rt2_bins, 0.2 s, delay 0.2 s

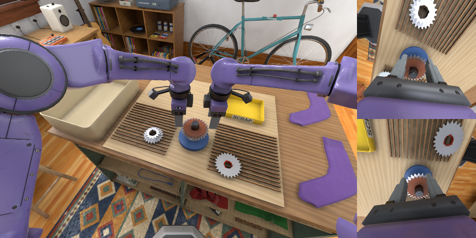R 512 -132 969, 0 0 -100, -100 6 0, 50. L 522 -4 967, 0 1 -100, 100 -6 0, 50. Base. Head 0 50. Camera 128 0 1431, 64 0 -77, 0 -100 0

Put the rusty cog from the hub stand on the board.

0 128 128 128 128 128 128 119 128 128 128 128 128 128 120 128 128 128 128 128
